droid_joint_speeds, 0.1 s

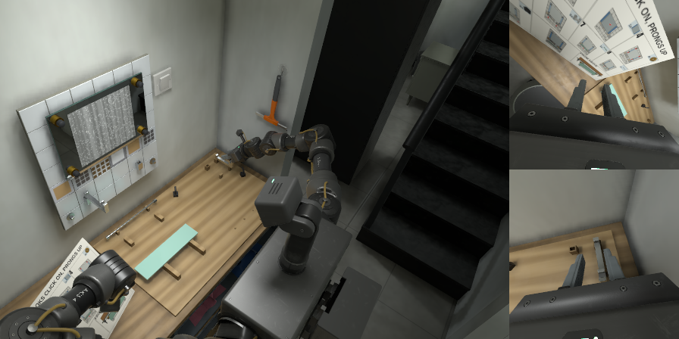R joints 86 69 -120 79 -10 -8 -77, 641 -604 105, 74 -4 -67, -5 -100 0, 36. L joints 129 39 -125 139 -58 -12 -132, 467 238 267, 41 -11 -91, 61 -70 36, 30. Torso joints 763. Base. Camera -57 506 1315, 31 -64 -70, -84 -54 12

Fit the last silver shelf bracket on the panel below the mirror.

[-0.39, -0.28, 0.01, -0.50, 0.33, 0.20, 0.06, 0.67, -0.01, -0.01, 0.00, -0.04, 0.01, 0.01, -0.02, 0.73, -0.001, 0.000, 0.000, 0.00]
